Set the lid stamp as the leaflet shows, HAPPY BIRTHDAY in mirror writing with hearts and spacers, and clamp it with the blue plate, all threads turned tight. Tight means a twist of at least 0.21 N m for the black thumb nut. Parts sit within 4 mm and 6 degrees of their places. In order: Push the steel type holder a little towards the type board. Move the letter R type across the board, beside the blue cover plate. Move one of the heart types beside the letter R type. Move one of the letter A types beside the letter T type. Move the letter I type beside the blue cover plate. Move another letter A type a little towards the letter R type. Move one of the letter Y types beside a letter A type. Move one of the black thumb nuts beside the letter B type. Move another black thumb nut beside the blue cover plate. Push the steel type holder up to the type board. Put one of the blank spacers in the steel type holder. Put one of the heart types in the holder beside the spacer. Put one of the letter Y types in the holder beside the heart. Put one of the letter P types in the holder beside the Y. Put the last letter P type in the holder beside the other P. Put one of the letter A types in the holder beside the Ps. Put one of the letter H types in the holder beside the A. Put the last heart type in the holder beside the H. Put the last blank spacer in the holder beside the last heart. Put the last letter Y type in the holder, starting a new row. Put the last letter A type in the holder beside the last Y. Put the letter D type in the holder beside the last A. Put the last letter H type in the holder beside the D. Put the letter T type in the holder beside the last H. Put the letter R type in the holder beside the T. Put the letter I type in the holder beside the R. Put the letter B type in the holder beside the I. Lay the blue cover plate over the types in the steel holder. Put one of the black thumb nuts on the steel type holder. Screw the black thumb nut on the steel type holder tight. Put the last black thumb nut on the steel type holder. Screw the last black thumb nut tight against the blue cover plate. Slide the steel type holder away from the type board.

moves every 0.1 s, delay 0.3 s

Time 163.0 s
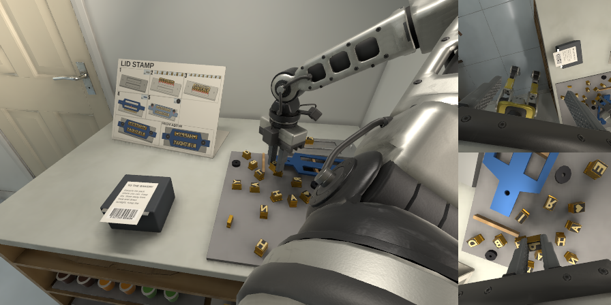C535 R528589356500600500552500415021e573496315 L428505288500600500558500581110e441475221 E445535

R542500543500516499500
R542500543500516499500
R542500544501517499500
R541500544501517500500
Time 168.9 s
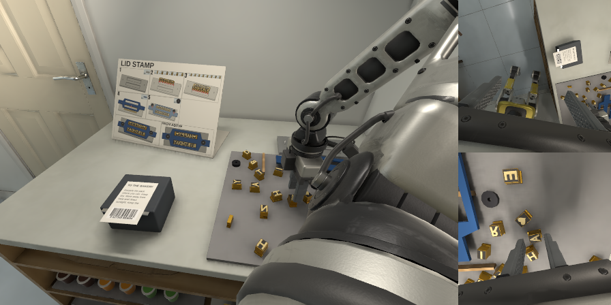C535 R537595337500600500501500400033e568483306 L428505288500600500558500581110e441475221 E445535

R500512500
R500509500
R500504500500500500479
hold
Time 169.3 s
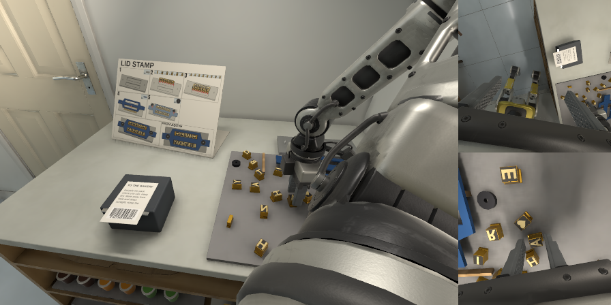C535 R537600337500600500501500400033e567484309 L428505288500600500558500581110e441475221 E445535

hold
R500500500
R500499500
R500492500
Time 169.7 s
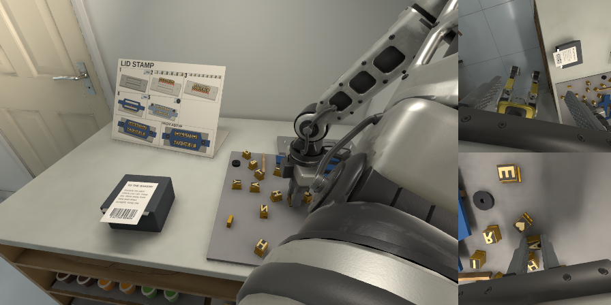C535 R537601337500600500501500400021e566485311 L428505288500600500558500581110e441475221 E445535

R500483500
R501478501
R502478503e515499479
R509482514e520508485
R517488526500502500500e517512495
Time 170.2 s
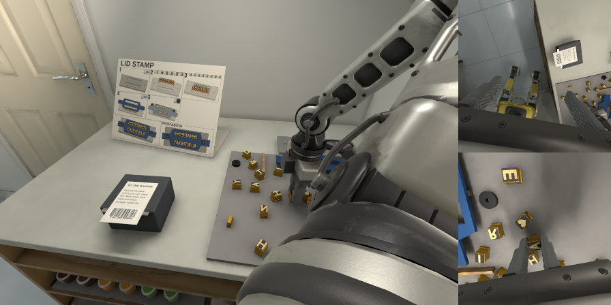C535 R537596337500600500501500400021e567484308 L428505288500600500558500581110e441475221 E445535

R525495540500503500500e512515506
R531498550500503500500e509518514
R535500554500503500500
R535500555500503500500
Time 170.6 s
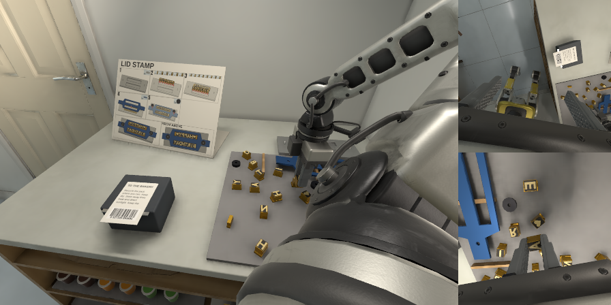C535 R542590345500600500500500400021e574486302 L428505288500600500558500581110e441475221 E445535

R536500555500503499500
R535500556501504499500
R535500555501504499500
R534500554501503499500
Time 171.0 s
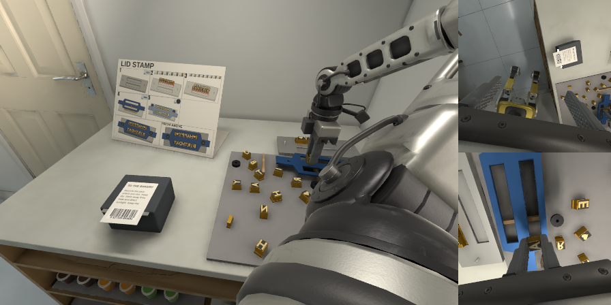C535 R557590368499600499495499400021e578495309 L428505288500600500558500581110e441475221 E445535

R530501548501503499500
R525501542
R522502535501502499500
R517506526
